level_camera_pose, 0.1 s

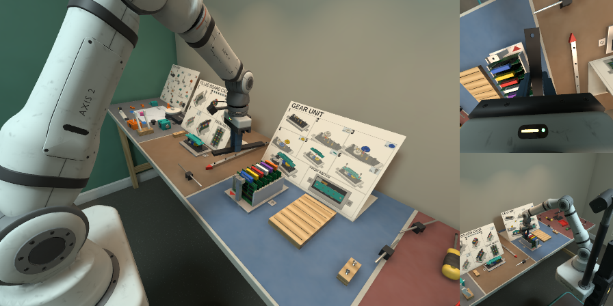R 31 354 652, 0 100 0, -43 0 90, 23. Base. Camera 517, 2 51 86, 100 -3 0
R508589413500600500457500590023 B500500500

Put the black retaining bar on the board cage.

R520590403500600500444500583000
